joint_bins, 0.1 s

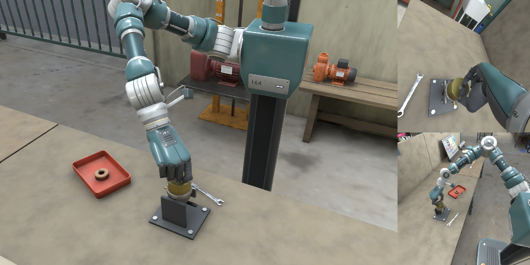R joints 128 37 -140 96 -40 31 149, 578 -95 137, -1 1 -100, 57 82 1, 1, tips 17 35 106, 19 56 109, 6 45 63, -10 43 56, -22 42 51. Torso joints 576. Camera 1126 169 686, -77 -30 -56, -37 93 1

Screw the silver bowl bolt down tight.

127 130 129 128 128 129 125 0 128 123 131 127 133 132 128 128 128 128 128 128 128 128 128 128
